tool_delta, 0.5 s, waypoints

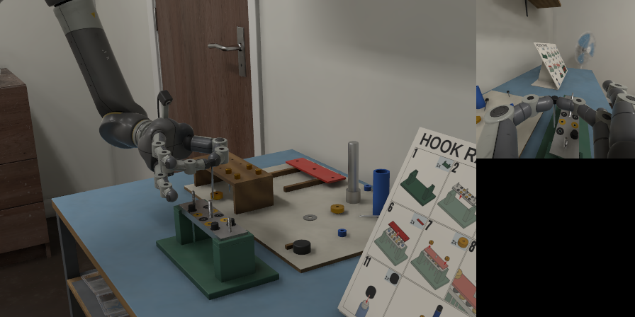R -67 374 1142, 67 10 -73, -74 2 -67, 5, tips 0 -17 158, 30 95 176, 0 12 160, -30 95 176. Base. Camera 540, -2 31 95, 100 5 0

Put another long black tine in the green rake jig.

R488514501500500499495t500505498i500500500m500493497r500500500
